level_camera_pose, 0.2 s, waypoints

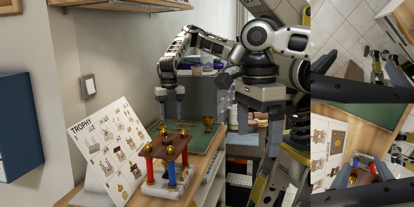R 41 336 1061, 0 100 0, 98 0 19, 54. L 196 230 542, 0 100 0, -18 0 98, 110. Base. Camera 535, -2 25 97, 100 6 0
R510584515500600500598500519054 L549558385500600500482500598110 B500500500

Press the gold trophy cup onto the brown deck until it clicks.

R520587537500600500598500519063 L549557386500600500482500598110
